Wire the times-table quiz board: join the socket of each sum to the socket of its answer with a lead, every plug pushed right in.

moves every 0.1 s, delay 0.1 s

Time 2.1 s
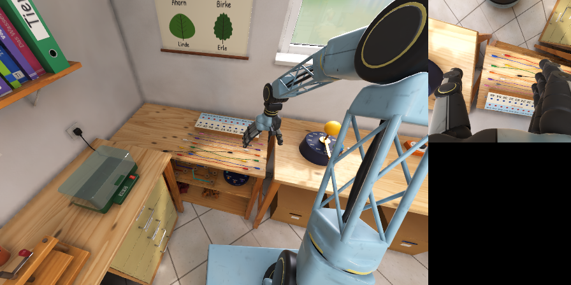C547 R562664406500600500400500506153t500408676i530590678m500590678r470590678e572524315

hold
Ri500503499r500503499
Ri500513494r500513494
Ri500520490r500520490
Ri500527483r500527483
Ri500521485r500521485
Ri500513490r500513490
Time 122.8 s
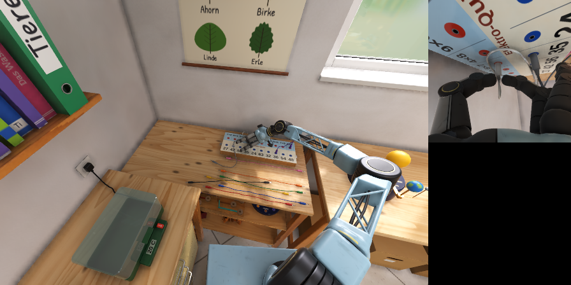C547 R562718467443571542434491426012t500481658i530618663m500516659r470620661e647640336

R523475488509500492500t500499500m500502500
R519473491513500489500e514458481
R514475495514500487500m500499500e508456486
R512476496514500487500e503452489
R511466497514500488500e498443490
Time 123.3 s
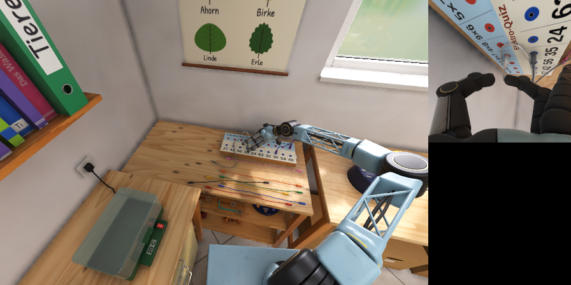C547 R572706463456570556434518427017t500479658i530625657m500519660r470625657e653623327

R509456496512500490500e494440490
R494454492507499493500
R474462486502497496500
R455476480498497499500
R446490475496497501500e486482509
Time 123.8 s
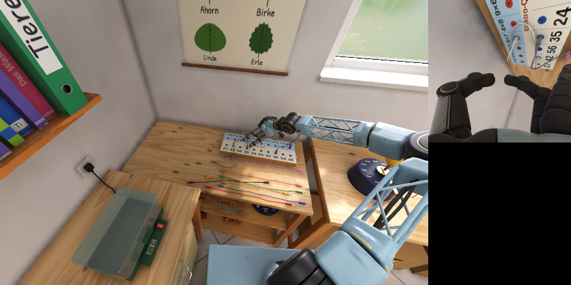C547 R568686459463567565440536429017t500479658i530624657m500519660r470625657e650596323

R441498473496498501500e488494513
R441501473496500502500
R441501473495501503500
R441502473495501504500
R442505473495502505500
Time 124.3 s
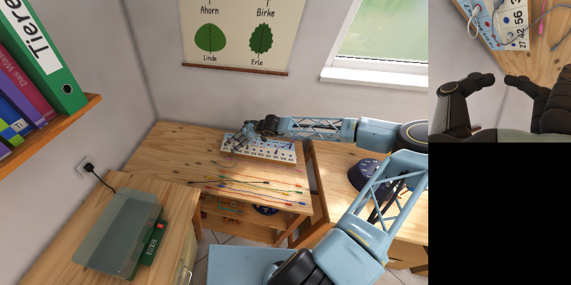C547 R537685445460570559439528426017t500479658i530624657m500519660r470625657e644593330

R443508473495502506500e491527522
R446515475493503508500
R450522476492504509500
R457532480490506511500
R467539484489508513500
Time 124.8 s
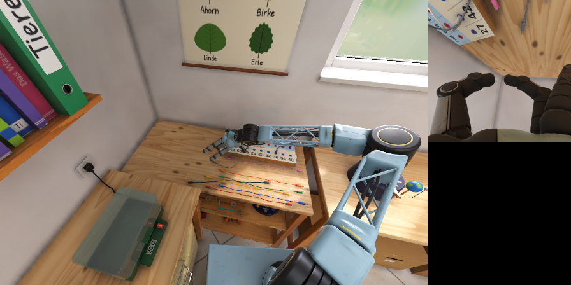C547 R509692432454571554432511428017t500479658i530624657m500519660r470625657e639607341

R480543491489509513500
R490541495490508511500
R496533497493506508500e504554496
R499525499496504505500e503544495
R501515500
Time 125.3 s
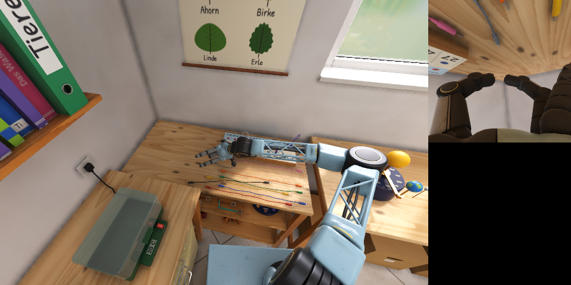C547 R501712428448570549423486438017t500479658i530624657m500519660r470625657e639636345

hold
R500500499
hold
hold
hold
hold
